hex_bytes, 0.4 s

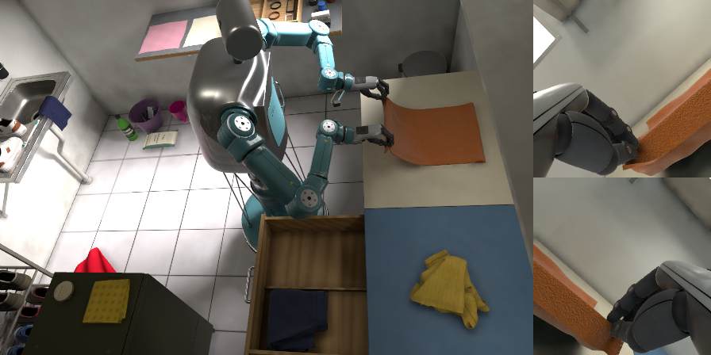R 145 1179 929, 56 83 -5, 82 -56 -8, 0, tips 12 46 122, 22 54 125, 4 56 125. L 167 1180 1152, 56 83 -5, -82 56 9, 0, tips 15 -45 123, 22 -50 124, 4 -55 125. Base. Camera 2121, -19 79 58, 97 24 0

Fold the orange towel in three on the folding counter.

80262084B9177FA7FBFFF8008008008008008008008008008049E08446EF8157F6FFF800800800800800800800800800800800800
